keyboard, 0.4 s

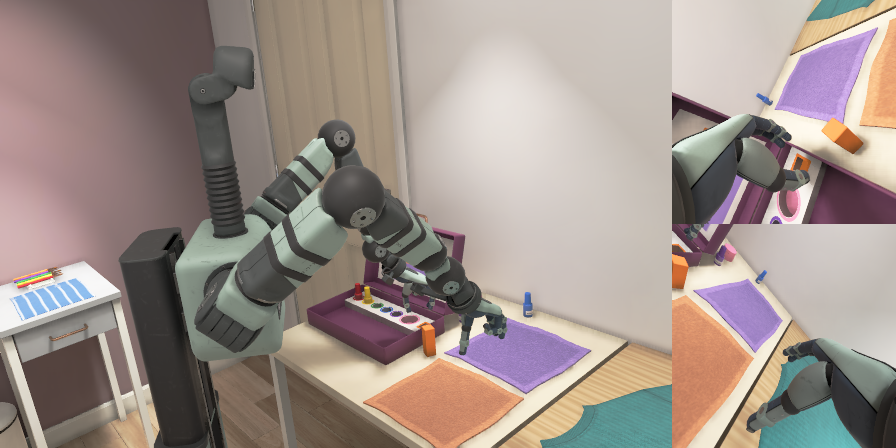R 223 599 1011, -1 100 -1, 84 1 55, 81, tips 13 -11 103, 20 89 104, 5 90 105, -9 34 56. L 142 688 1367, 1 100 -1, -98 0 -20, 44, tips 13 -11 105, 20 -67 106, 6 -68 105, -9 -34 56. Base. Camera 798, -3 30 95, 99 11 0

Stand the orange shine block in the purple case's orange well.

R> s1 L> d11 r8 s47 q3
